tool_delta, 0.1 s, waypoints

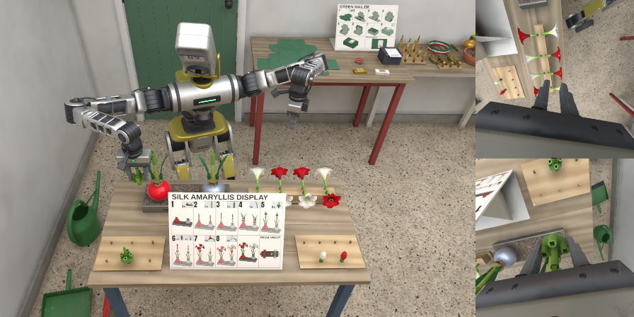R -335 986 942, 0 100 -1, -100 0 -3, 47. L 241 876 1140, 0 100 0, 32 0 95, 20. Base. Camera 1254, 2 68 73, 100 -3 0

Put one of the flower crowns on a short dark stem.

R473498474500499500490 L500501500500500501500 B500500500
